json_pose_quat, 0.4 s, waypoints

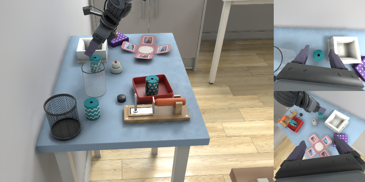R 427 -43 239, 30 51 -81, 77 -63 -12, 94. L 602 144 104, 56 -9 -82, -17 -99 0, 66. Base. Camera 467 1075 612, -3 -79 -62, -100 5 -1
{"right": {"position": [0.427, -0.043, 0.239], "rotation": [0.181, -0.866, -0.390, -0.254], "gripper": 0.094}, "left": {"position": [0.602, 0.144, 0.104], "rotation": [0.024, 0.951, -0.081, 0.297], "gripper": 0.066}, "base": [0.000, 0.000, 0.000]}

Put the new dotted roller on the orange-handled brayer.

{"right": {"position": [0.426, -0.043, 0.238], "rotation": [0.182, -0.866, -0.390, -0.254]}, "left": {"position": [0.600, 0.142, 0.053], "rotation": [0.025, 0.950, -0.086, 0.300]}}
